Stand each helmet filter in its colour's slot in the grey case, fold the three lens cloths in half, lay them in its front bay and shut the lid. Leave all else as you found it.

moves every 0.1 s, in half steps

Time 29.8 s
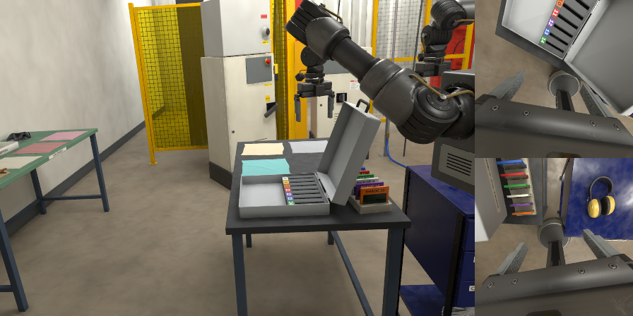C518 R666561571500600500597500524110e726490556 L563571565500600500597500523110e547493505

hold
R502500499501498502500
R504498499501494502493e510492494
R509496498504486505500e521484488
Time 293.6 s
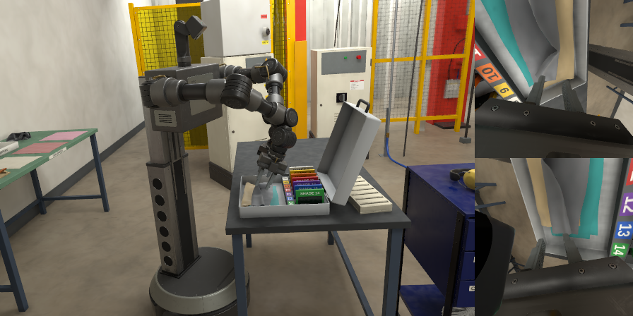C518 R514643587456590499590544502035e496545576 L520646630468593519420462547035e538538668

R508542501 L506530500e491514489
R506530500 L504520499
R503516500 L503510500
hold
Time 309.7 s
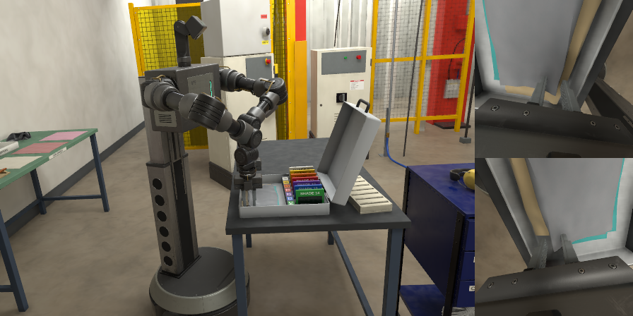C518 R501661584501600500600499496027e470555545 L504661634500600500400500505028e540559671

R500494500 L500494500
R500490500 L498490501
R498486501 L498486501
R498484501 L500484500
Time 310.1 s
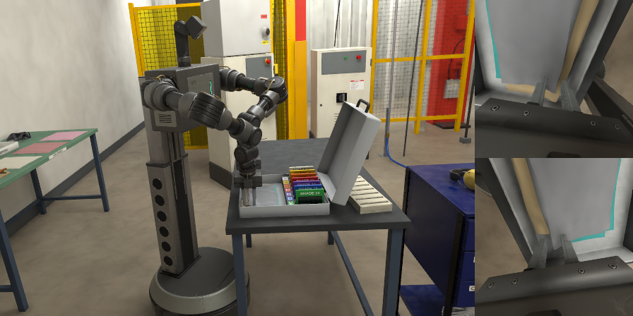C518 R501659584501600500600499496027e470553545 L503659634500600500400500505028e540558671

R500480500 L500480500
R500474500 L500474500
R500464500 L500464500
R501454502 L500454500
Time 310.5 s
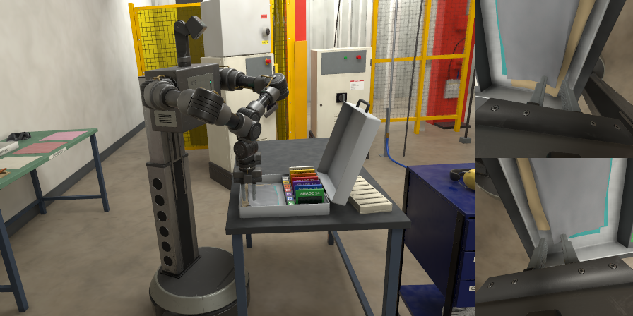C518 R501652583501600500600499496027e469550544 L503652634500600500400500504028e541554671

R501446502 L500446500
R498442501 L500442500
R500442500 L500442500
R500444500e496454501 L500444500e503452503
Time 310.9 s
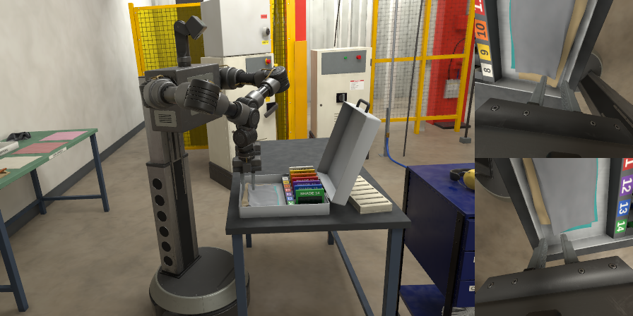C518 R501641584501600500600499496027e468542543 L504641634500600500400500505028e542546672

R500448500 L498448501e500452503
R500460500 L500460500
R498474501 L500474500
R500488500 L500488500
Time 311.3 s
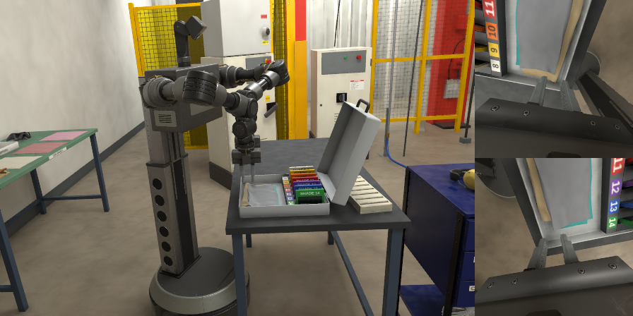C518 R501634584501600500600499496027e466535543 L503634634500600500400500504028e542539673

hold
hold
hold
hold
R504490499500502500500 L507496505
